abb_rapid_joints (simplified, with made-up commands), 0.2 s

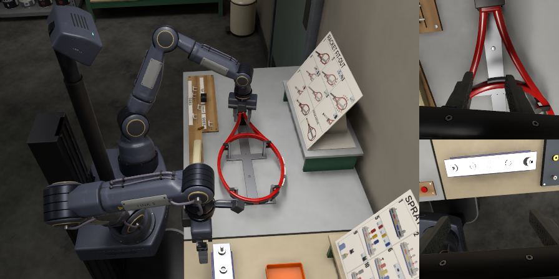R joints -46 -14 -43 88 -30 103 -3, 307 -387 345, 0 0 -100, 0 -100 0, 110. L joints 18 28 20 91 -32 66 93, 490 278 128, 0 0 -100, 98 -21 0, 44. Torso joints 521. Base. Camera 322 -901 1231, 2 70 -72, 100 -5 -3
T_ROB_R: MoveAbsJ [-45.7,-14.3,-43.1,87.5,-30.4,102.7,-3.2], v10, fine, tool0;
T_ROB_R: g_MoveTo 110.0;
T_ROB_L: MoveAbsJ [17.5,28.0,19.8,91.2,-32.5,65.8,92.7], v10, fine, tool0;
T_ROB_L: g_MoveTo 43.9;
Set_torso [521.2];
Set_base [0.0,0.0,0.0];

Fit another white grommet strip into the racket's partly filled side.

T_ROB_L: MoveAbsJ [22.0,21.6,14.9,97.7,-29.3,61.5,102.8], v400, fine, tool0;
Set_base [0.0,-0.1,0.0];
